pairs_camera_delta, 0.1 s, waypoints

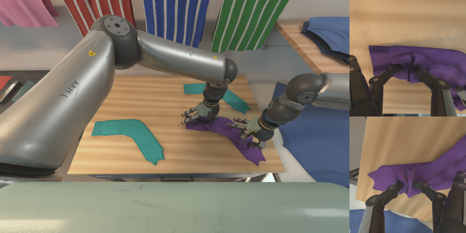R 320 105 583, 1 54 84, -50 -73 47, 23, tips 0 -21 145, 23 99 132, 0 20 147, -23 102 130. L 143 22 652, 0 54 84, 100 6 -4, 23, tips 0 21 145, 23 -103 129, 0 -19 147, -23 -102 129. Base. Head 0 57. Camera 1389, 0 -54 -84

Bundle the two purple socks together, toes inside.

R: position x=+1 y=+2 z=-1 grip=+5 thumb thumb_x=+0 thumb_y=-2 thumb_z=+0 index index_x=+0 index_y=+3 index_z=-3 middle middle_x=+0 middle_y=+2 middle_z=+0 ring ring_x=+0 ring_y=+1 ring_z=-1 | L: position x=-2 y=+0 z=+0 rotation rx=+0.7 ry=+0.2 rz=-0.1 grip=+5 thumb thumb_x=+0 thumb_y=+2 thumb_z=+0 index index_x=+0 index_y=+1 index_z=+0 middle middle_x=+0 middle_y=-3 middle_z=+0 ring ring_x=+0 ring_y=-1 ring_z=-1 | base forward=+0 left=+0 turn_left=+0.0 | head pan=+0.0 tilt=-0.1
